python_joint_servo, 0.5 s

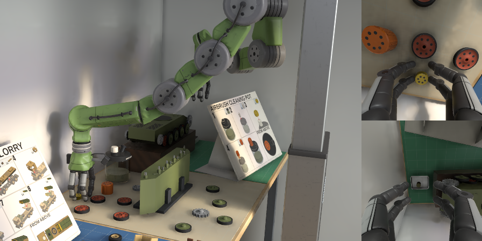R joints 46 -7 69 44 129 136 -3, 394 -522 225, 0 0 -100, 6 100 0, 50, tips 18 -33 147, 18 33 147, -18 33 146, -18 -33 147. L joints 4 28 4 45 152 93 68, 572 231 15, 0 0 -100, -17 99 0, 24, tips 19 20 146, 18 -20 146, -18 -22 147, -18 22 147. Torso joints 833. Base. Camera -172 1569 639, 29 -93 -24, -95 -31 4
right.servo_j([0.806, -0.121, 1.212, 0.774, 2.260, 2.366, -0.058])
right.gripper.move(0.050)
right.move_thumb(0.018, -0.033, 0.147)
right.move_index(0.018, 0.033, 0.147)
right.move_middle(-0.018, 0.033, 0.146)
right.move_ring(-0.018, -0.033, 0.147)
left.servo_j([0.069, 0.495, 0.076, 0.786, 2.656, 1.620, 1.186])
left.gripper.move(0.024)
left.move_thumb(0.019, 0.020, 0.146)
left.move_index(0.018, -0.020, 0.146)
left.move_middle(-0.018, -0.022, 0.147)
left.move_ring(-0.018, 0.022, 0.147)
torso.move(0.833)
base.move(0.000, 0.000, 0.000)

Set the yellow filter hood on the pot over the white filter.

right.move_index(0.018, 0.033, 0.146)
left.servo_j([0.065, 0.446, 0.128, 0.848, 2.619, 1.707, 1.153])
left.gripper.move(0.022)
left.move_index(0.018, -0.019, 0.145)
left.move_middle(-0.018, -0.017, 0.146)
left.move_ring(-0.018, 0.017, 0.146)
